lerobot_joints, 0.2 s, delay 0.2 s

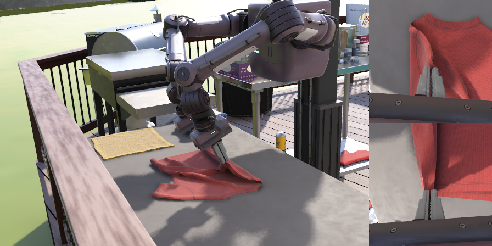R joints 95 9 -117 84 -70 29 74, 399 -19 845, -38 0 -92, 92 -1 -38, 2. L joints 106 33 -131 85 -76 33 44, 450 254 883, -38 0 -92, 92 0 -38, 2. Torso joints 720. Base. Camera 991 1312 1375, -35 -89 -30, -92 39 -7
{"right_j1.pos": 94.6, "right_j2.pos": 8.6, "right_j3.pos": -117.0, "right_j4.pos": 84.0, "right_j5.pos": -69.9, "right_j6.pos": 28.6, "right_j7.pos": 74.5, "right_grip.pos": 1, "left_j1.pos": 106.3, "left_j2.pos": 33.4, "left_j3.pos": -130.6, "left_j4.pos": 84.9, "left_j5.pos": -76.3, "left_j6.pos": 32.7, "left_j7.pos": 43.9, "left_grip.pos": 2, "t1.pos": 719.6, "forward.pos": 0.0, "left.pos": 0.0, "turn_left.pos": 0.0}

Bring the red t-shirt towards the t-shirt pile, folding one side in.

{"right_j1.pos": 93.3, "right_j2.pos": 5.9, "right_j3.pos": -118.8, "right_j4.pos": 77.9, "right_j5.pos": -70.8, "right_j6.pos": 32.7, "right_j7.pos": 70.7, "right_grip.pos": 0, "left_j1.pos": 102.0, "left_j2.pos": 27.5, "left_j3.pos": -132.3, "left_j4.pos": 74.3, "left_j5.pos": -76.2, "left_j6.pos": 36.2, "left_j7.pos": 39.3, "left_grip.pos": 0, "t1.pos": 719.6, "forward.pos": 0.0, "left.pos": 0.0, "turn_left.pos": 0.0}
